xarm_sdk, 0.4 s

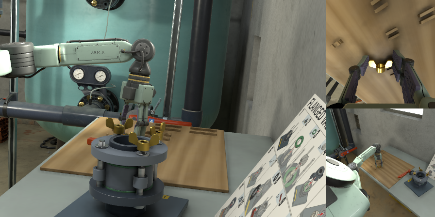R 720 356 31, -7 -12 -99, 87 -49 0, 52. Base. Camera 921 -909 376, -9 98 -20, 99 10 8
arm.set_servo_cartesian([719.6, 355.8, 30.6, 179.9, 8.0, 60.7])
arm.set_gripper_position(368)
base.move(0.0, 0.0, 0.0)

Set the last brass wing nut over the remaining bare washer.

arm.set_servo_cartesian([719.4, 354.8, 35.6, 179.9, 7.9, 60.7])
arm.set_gripper_position(298)
